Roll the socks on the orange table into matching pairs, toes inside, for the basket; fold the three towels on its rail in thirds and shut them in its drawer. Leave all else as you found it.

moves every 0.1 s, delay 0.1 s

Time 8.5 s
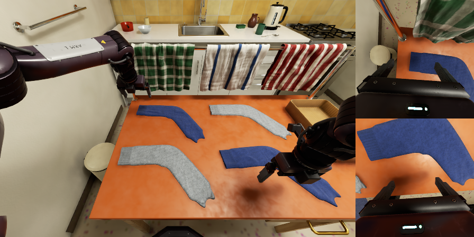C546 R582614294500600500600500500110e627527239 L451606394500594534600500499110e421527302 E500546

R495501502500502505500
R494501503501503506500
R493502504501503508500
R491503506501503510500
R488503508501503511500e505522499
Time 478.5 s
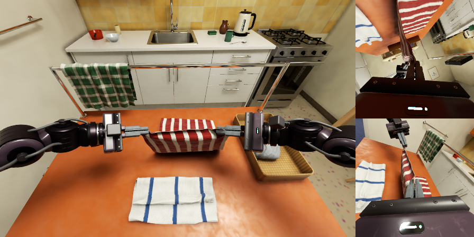C546 R534591324413534535516453587002e632551233 L476591324587535536483453587002e370553239 E500546

R502520476500498496500e500499487 L498520476500502504500
R502520476500498496500 L497521476500502504500
R502520477500498496500 L498521477500502504500
R503520478499498496500 L498519479500502504500
R503512487 L498512487
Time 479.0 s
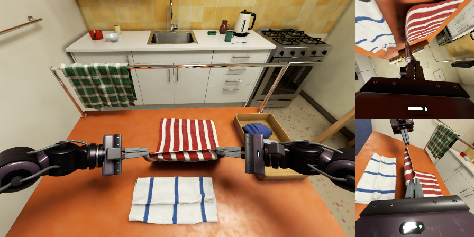C546 R534602311414540532510452587002e632549226 L476602311586540532490452587002e370550233 E500546

R502504496
R502501500
L497500501
hold
hold
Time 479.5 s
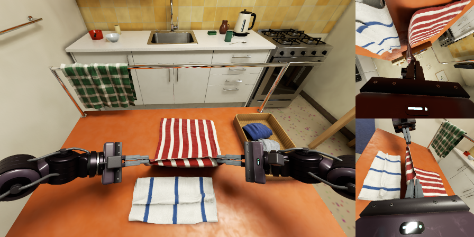C546 R534606308414541531508452588002e631548225 L476606307586541531492452587002e370550231 E500546

hold
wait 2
R504500505494503500500 L499500506494496500500
R505501510488506500500 L500501512487493499500
R505501512485508501500 L501502514484492499500
R505501512484508501500 L500501515485492499500
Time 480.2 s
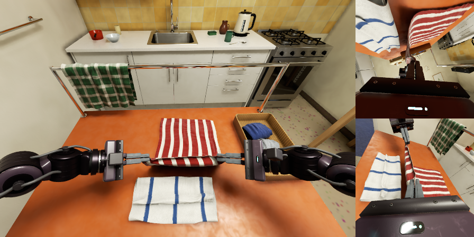C546 R534606310415543530512460591002e632549227 L477606310585543531487461591002e370551234 E500546

R505502511485508501500 L500501514485492499500
R506502511485509501500 L500502514485491499500
R505502511485509501500 L500502514485491499500
R505502512485509501500 L500502514485491499500
R505502512485509501500 L501502514485490499500
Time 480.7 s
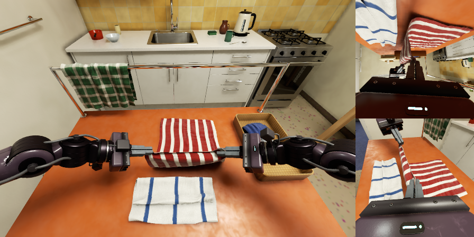C546 R536607315418549529527488595002e632551232 L478607317582550530472488595002e370555243 E500546

R505503512485509501500 L500503514485490499500
R505503511485510501500 L500504514485490499500e502501518
R505504511485510501500 L500504514485490499500e504502519
R505506512485510501500 L501505515486490499500e504504518
R505507512486510501500 L501508515486490499500
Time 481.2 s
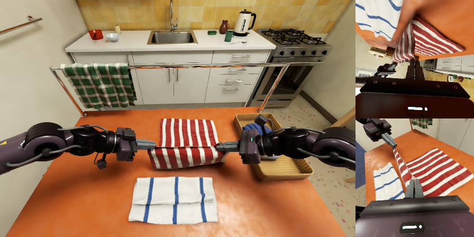C546 R538609321421555528543515589002e632553238 L479609324578555529456516588002e371557252 E500546

R505508512486511500500 L500508515486490499500
R505509512486511500500 L500509514485489499500
R505509512486511501500 L501510514486489499500
R505510511486511501500 L501511513486489500500
R504511510486511501500 L500511513486489500500
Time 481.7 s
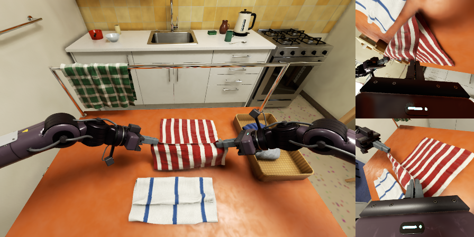C546 R539614327425561527558538572002e632555245 L481614331575561527442539572002e374560261 E500546

R504511510486511500500 L499511512487489499500
R504511510487511500500 L499511511488489499500
R503512509488511501500 L499512511488489499500
R503514508488511501500 L500513511488489499500
R504515508488511500500 L500514510488489499500
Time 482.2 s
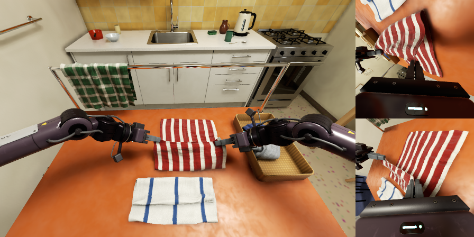C546 R541621332429566526568555548002e630558252 L481621338571566526431555547002e378563268 E500546

R503515508489510500500 L499515510489490500500
R503515507489511501500 L499515509489489500500
R503515506489511501500 L499514507489489499500
R502514505489511500500e496502512 L498514506489489499500
R501513505490510501500 L498514506490490499500e506502509
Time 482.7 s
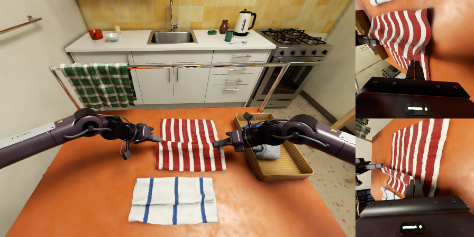C546 R542629336432570524574564522002e628561257 L482629342567570525426564520002e382567274 E500546

R501512505492509502500 L498513505492491498500
R502512503492509502500 L498511504493491498500
R502511502493508502500 L498510503493492498500
R501506502496505501500 L499506503496495498500
R501502501 L499502501
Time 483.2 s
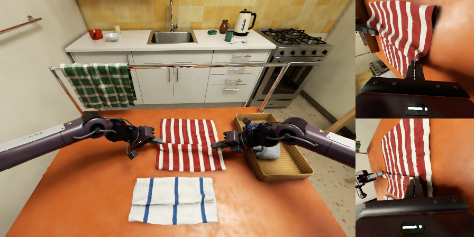C546 R542636338434571524573568499002e627562261 L482636345566571524427568498002e384569276 E500546

hold
hold
R501499500
R501499500500501500510 L499499501500499501510
R501499500500501500506 L499499501500499501506
hold
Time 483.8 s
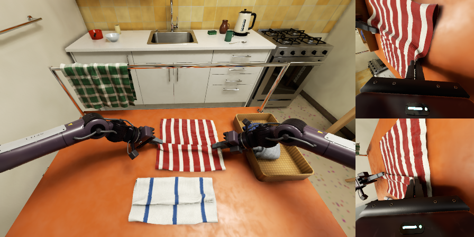C546 R542637338434571524572569497002e627563261 L482637345566571525427569496002e384569276 E500546

hold
hold
hold
R499498500 L500499499
hold
